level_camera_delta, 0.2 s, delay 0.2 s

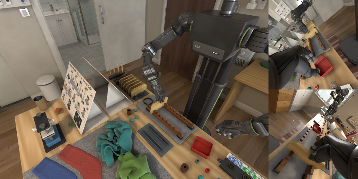R 150 629 632, 2 100 -1, 58 -2 -81, 3, tips 12 31 105, 20 46 106, 5 47 105, -8 36 47, -17 33 46. L 402 574 351, 0 100 -1, 76 0 -65, 24, tips 13 -21 104, 20 -58 106, 5 -57 105, -8 -34 55, -18 -32 50. Base. Camera 734, -1 65 76, 100 2 0

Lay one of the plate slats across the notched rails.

R500509499502500500497t502518493i498491497m500493496r500499500l501500500 L500500500500500500501t500500500m500500500l500500500 B500500500
